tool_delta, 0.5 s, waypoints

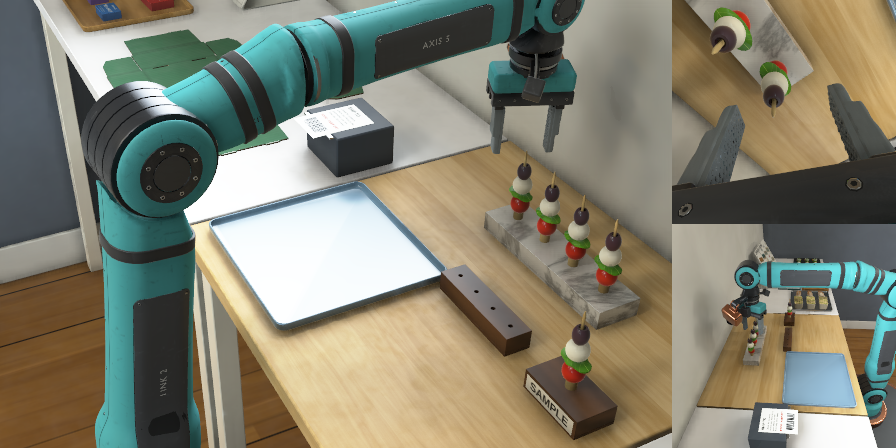R 265 664 1169, 0 100 5, -100 0 -5, 64. Camera 834, 0 57 82, 100 0 0

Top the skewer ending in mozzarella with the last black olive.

R548541462507492584546
